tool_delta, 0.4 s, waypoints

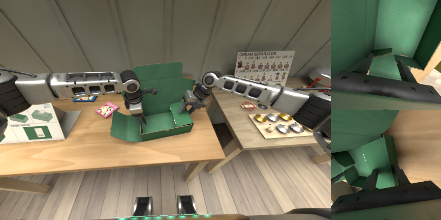R 100 433 370, -40 92 -3, 90 40 20, 47. L -125 427 345, -1 100 9, 18 9 -98, 68. Base. Head -2 48. Camera 510, 0 75 66, 100 0 0

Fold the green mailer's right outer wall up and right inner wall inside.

R499500509470514496496 L497505513497499500501 B500500500 E500500
